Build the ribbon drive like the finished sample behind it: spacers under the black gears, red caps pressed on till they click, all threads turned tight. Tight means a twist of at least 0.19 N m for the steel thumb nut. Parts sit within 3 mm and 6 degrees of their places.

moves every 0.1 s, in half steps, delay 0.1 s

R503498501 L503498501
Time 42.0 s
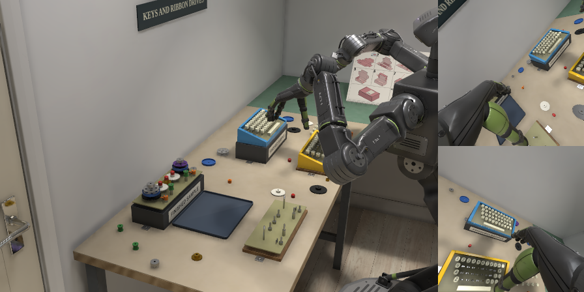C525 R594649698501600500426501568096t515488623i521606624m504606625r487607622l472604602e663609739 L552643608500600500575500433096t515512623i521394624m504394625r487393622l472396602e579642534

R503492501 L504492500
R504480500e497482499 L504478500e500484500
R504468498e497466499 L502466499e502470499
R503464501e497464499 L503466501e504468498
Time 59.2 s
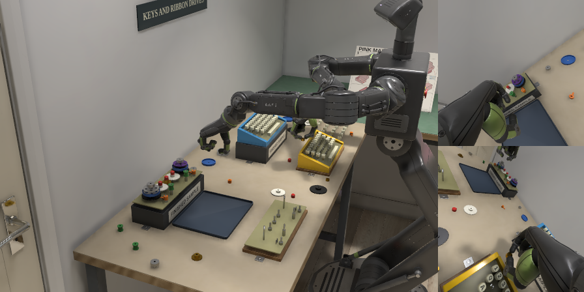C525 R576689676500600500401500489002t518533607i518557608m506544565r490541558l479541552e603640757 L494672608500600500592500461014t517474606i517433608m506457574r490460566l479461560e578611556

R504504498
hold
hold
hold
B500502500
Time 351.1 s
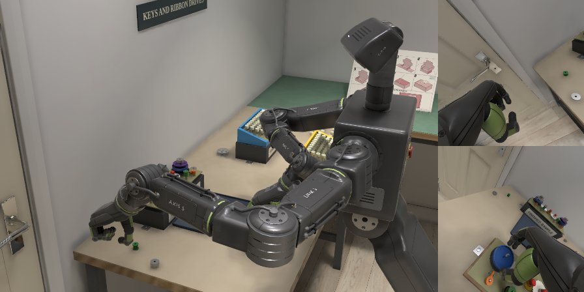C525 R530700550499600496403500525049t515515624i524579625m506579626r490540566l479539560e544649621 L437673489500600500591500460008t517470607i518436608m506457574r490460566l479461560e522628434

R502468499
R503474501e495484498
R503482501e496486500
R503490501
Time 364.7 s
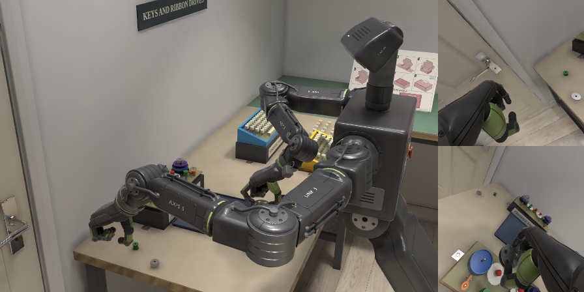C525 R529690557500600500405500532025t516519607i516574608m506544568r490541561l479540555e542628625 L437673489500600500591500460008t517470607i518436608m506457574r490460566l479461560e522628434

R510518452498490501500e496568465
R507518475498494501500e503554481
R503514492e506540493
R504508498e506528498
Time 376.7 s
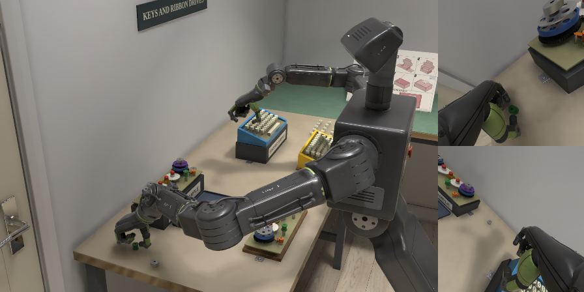C525 R522673679500600500403500524032t515514609i515579609m506544574r490540566l479539559e621629676 L437716546500600500591500458017t517475607i517431607m506456574r490460566l479461560e499647471

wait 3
Lt500495499i500505500
hold
Lt500495500
L499498498i500505500
hold
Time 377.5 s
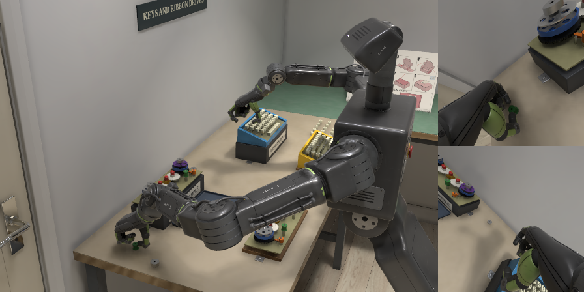C525 R522673679500600500403500524032t515514609i515579609m506544574r490540566l479539559e621629676 L437716546500600500591500458010t517470606i517435608m506457574r490460566l479461560e499647471

Lt500503500i501505500
Lt500504500i501505500
Li501505500
Li500505500
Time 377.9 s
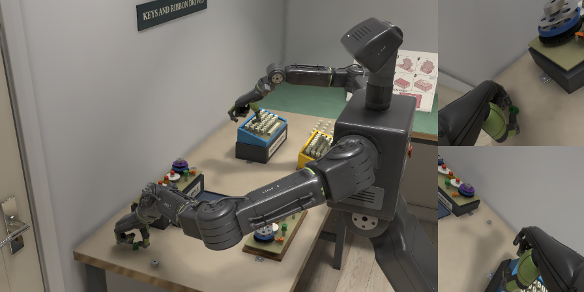C525 R522673679500600500403500524032t515514609i515579609m506544574r490540566l479539559e621629676 L437716546500600500591500458009t517473607i519441608m506457574r490460566l479461560e499647471

Li500505500
Li500505500
Lt500499500i500501500
Lt501496499i501502498m500500499r500500499l500500499
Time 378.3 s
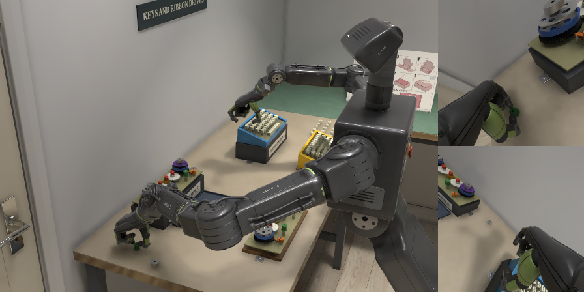C525 R522673679500600500403500524032t515514609i515579609m506544574r490540566l479539559e621629676 L437716546500600500591500458007t517474607i519446609m506457574r490460566l479461560e499647471

Lt501494498i501503497m500500497r500500497l500500497
Lt500496498
Li501505497m500500497r500500497l501500497
Lm500500497r500500497l501499498
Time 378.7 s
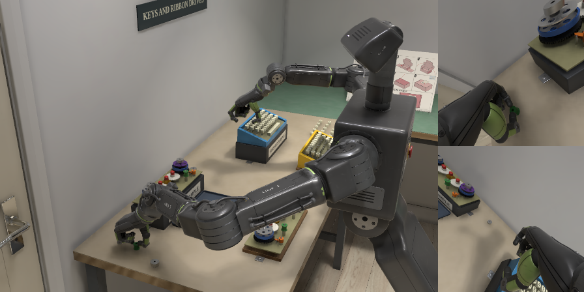C525 R522673679500600500403500524032t515514609i515579609m506544574r490540566l479539559e621629676 L437716546500600500591500458005t518471607i519444609m506457571r490460563l479461557e499647471

Lm500500497l501499498
Lm500500497r500500497l500500498
L502496499
L504490498m500500497r500499497l500500498
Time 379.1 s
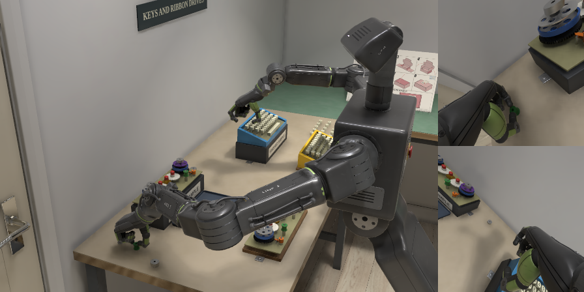C525 R522673679500600500403500524032t515514609i515579609m506544574r490540566l479539559e621629676 L437716546500600500591500458005t518471607i519444609m506456567r490460560l479460555e499647471

L507484495
L514482487
L515492485498498501500m500499499r500499499l500499499
L511506489
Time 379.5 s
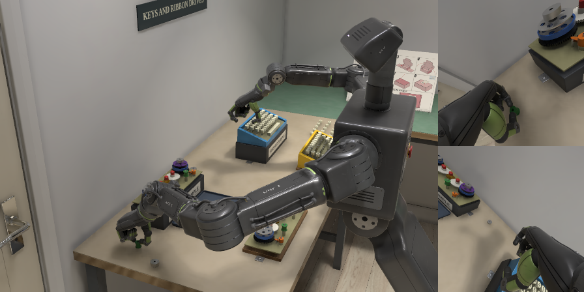C525 R522673679500600500403500524032t515514609i515579609m506544574r490540566l479539559e621629676 L439713545500600500591500458005t518471607i519444609m506456565r490459558l479460553e499646469

L507514495500500500500
L503510497
L502506499
hold
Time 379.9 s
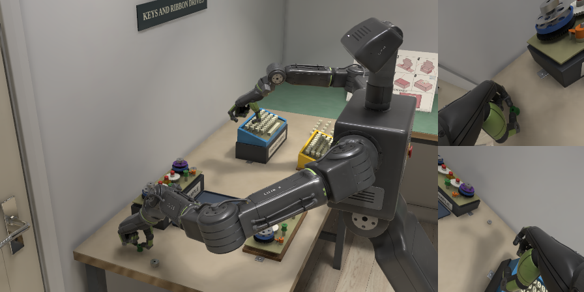C525 R522673679500600500403500524032t515514609i515579609m506544574r490540566l479539559e621629676 L440715544500600499591500459006t518471607i519444609m506456564r490458558l478459552e500647468

L502498499
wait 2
Lt500499499i500503499
Lt500500501i500501500
Lt500502500i500498500
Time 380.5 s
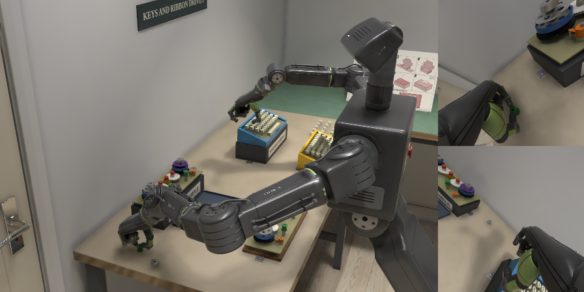C525 R522673679500600500403500524032t515514609i515579609m506544574r490540566l479539559e621629676 L440716544500600499591500459006t518471607i519444608m506456564r490458558l478459552e500647468

Lt500505501i500495500
Lt499509499i499486499m500501503r500500502l500500502
Lt499504499i498489499m500501506r500502503l500500503
Lt499500499m500500506r500501506l500501503
